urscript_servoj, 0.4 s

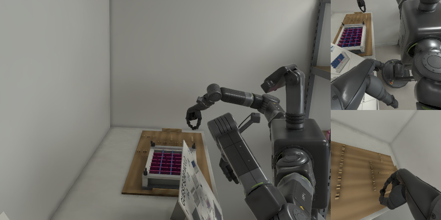R joints 132 81 -110 108 70 -79 53, 481 -459 129, 0 0 -100, 90 -44 1, 20, tips 14 23 124, 15 71 125, 6 45 63, -10 43 56, -22 41 51. L joints 77 84 -31 131 147 -102 10, 177 262 201, -58 5 -81, -34 89 30, 96, tips 15 12 123, 21 -106 124, 4 -106 125, -13 -107 122, -28 -104 102. Torso joints 211. Base. Camera 201 1240 659, 24 -94 -25, -97 -26 4
servoj([2.3030, 1.4102, -1.9280, 1.8875, 1.2180, -1.3749, 0.9260]) # right
rq_move(202) # right
set_thumb([0.014, 0.023, 0.124]) # right
set_index([0.015, 0.071, 0.125]) # right
set_middle([0.006, 0.045, 0.063]) # right
set_ring([-0.010, 0.043, 0.056]) # right
set_little([-0.022, 0.041, 0.051]) # right
servoj([1.3440, 1.4592, -0.5447, 2.2822, 2.5625, -1.7743, 0.1816]) # left
rq_move(0) # left
set_thumb([0.015, 0.012, 0.123]) # left
set_index([0.021, -0.106, 0.124]) # left
set_middle([0.004, -0.106, 0.125]) # left
set_ring([-0.013, -0.107, 0.122]) # left
set_little([-0.028, -0.104, 0.102]) # left
set_torso([0.211])
set_base([0.000, 0.000, 0.0000])

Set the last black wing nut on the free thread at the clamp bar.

servoj([2.3734, 1.2764, -1.9828, 2.1279, 1.2511, -1.4533, 1.2381]) # right
rq_move(243) # right
set_thumb([0.015, 0.035, 0.122]) # right
set_index([0.016, 0.060, 0.123]) # right
set_middle([0.007, 0.045, 0.063]) # right
set_little([-0.021, 0.041, 0.051]) # right
servoj([1.3471, 1.4580, -0.5426, 2.2811, 2.5648, -1.7760, 0.1846]) # left
set_torso([0.210])
set_base([0.000, 0.000, -0.0003])
